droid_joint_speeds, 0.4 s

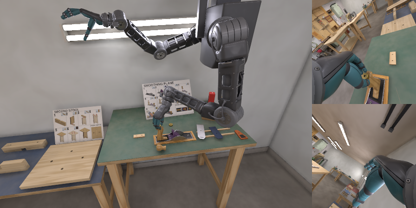R joints 67 -2 -43 78 1 -45 37, 720 126 699, 75 34 -57, 52 24 82, 96, tips 15 -12 123, 21 106 124, 4 106 125, -13 107 122. L joints -11 12 -41 111 -36 -97 91, 336 126 126, 0 -1 -100, -62 -79 1, 24, tips 15 -27 125, 21 -66 126, 4 -66 125, -12 -67 122. Torso joints 647. Base. Camera 254 862 680, 11 -87 -47, -99 -10 -5

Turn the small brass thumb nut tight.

[0.00, 0.00, 0.00, 0.00, 0.00, 0.00, 0.00, 0.00, 0.000, 0.000, 0.000, 0.000, 0.000, 0.000, 0.000, 0.000, 0.000, 0.000, 0.000, 0.000, 0.00, 0.00, 0.00, 0.00, 0.00, 0.00, 0.00, 0.77, 0.000, -0.006, 0.000, 0.000, 0.007, 0.000, 0.000, 0.004, 0.001, 0.000, 0.005, 0.000, 0.000, 0.000, 0.000, 0.000]
